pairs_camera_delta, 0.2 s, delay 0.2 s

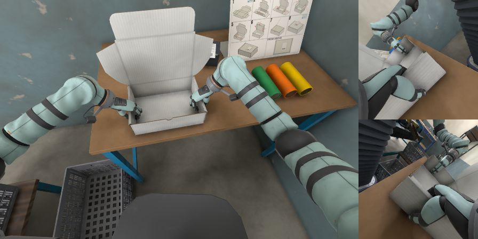R 78 -48 631, 2 52 86, -99 15 -6, 8, tips 12 23 104, 18 43 105, 4 44 107. L -185 -7 603, 1 52 86, -97 20 -11, 8, tips 13 -33 104, 17 -53 104, 4 -54 105. Base. Head 2 50. Camera 1335, 0 -52 -85

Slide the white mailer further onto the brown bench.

R: position x=+4 y=-21 z=-33 rotation rx=-0.5 ry=-0.6 rz=-0.1 grip=+28 thumb thumb_x=+1 thumb_y=-12 thumb_z=+0 index index_x=+0 index_y=+22 index_z=+0 middle middle_x=+0 middle_y=+24 middle_z=-1 | L: position x=+0 y=-20 z=-32 rotation rx=-0.1 ry=-0.1 rz=-1.2 grip=+30 thumb thumb_x=+0 thumb_y=+19 thumb_z=+0 index index_x=+0 index_y=-18 index_z=+1 middle middle_x=+0 middle_y=-16 middle_z=+0 | base forward=+0 left=+0 turn_left=+0.0
